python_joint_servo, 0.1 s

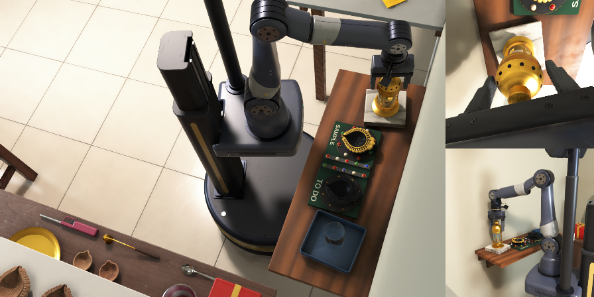R joints 0 14 88 0 78 -89, 444 1 151, 0 0 -100, -100 1 0, 82. Torso joints 400. Camera 280 -880 1514, -21 43 -88, 98 9 -19
arm.servo_j([-0.003, 0.251, 1.532, -0.001, 1.360, -1.558])
arm.gripper.move(0.082)
torso.move(0.400)

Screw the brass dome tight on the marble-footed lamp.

arm.servo_j([-0.002, 0.251, 1.532, -0.001, 1.360, -1.558])
arm.gripper.move(0.062)
